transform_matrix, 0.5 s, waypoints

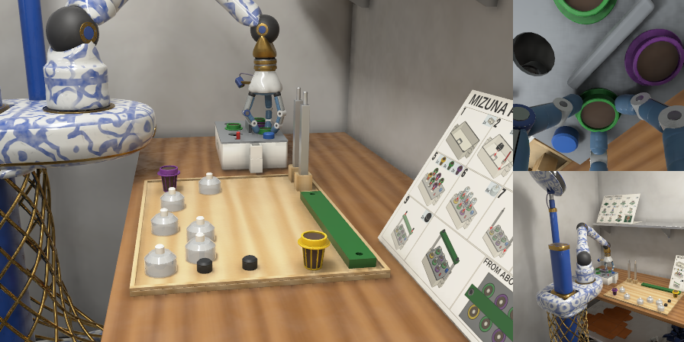R 515 111 95, 1 -4 -100, 98 21 0, 35, tips 0 -26 147, 22 14 147, -22 13 147. Base. Camera 278 -1319 394, 14 95 -28, 99 -15 0
matrix: -0.208 0.978 0.012 0.515 0.977 0.209 -0.039 0.111 -0.040 0.003 -0.999 0.095; gripper: 0.035; thumb: 0.000 -0.026 0.147; index: 0.022 0.014 0.147; middle: -0.022 0.013 0.147
base: 0.000 0.000 0.000

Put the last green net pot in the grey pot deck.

matrix: -0.209 0.978 0.012 0.515 0.977 0.209 -0.039 0.111 -0.040 0.004 -0.999 0.097; gripper: 0.039; thumb: 0.000 -0.028 0.147; index: 0.023 0.015 0.147; middle: -0.023 0.013 0.147
